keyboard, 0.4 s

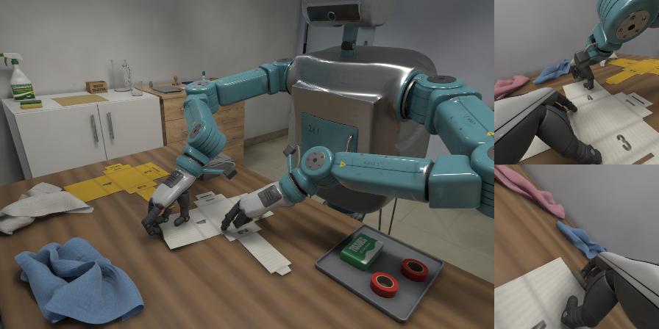R -164 406 541, -11 99 -6, -66 -12 -74, 21, tips 16 23 106, 16 75 108, 6 44 75. L 3 394 572, -30 84 44, 83 0 56, 56, tips 18 2 125, 17 -95 126, 6 -44 73. Base. Camera 408, 1 40 91, 100 -3 0

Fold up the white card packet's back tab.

R> d8 f1 w6 i1 l1 thumb 0 1 0 L> x1
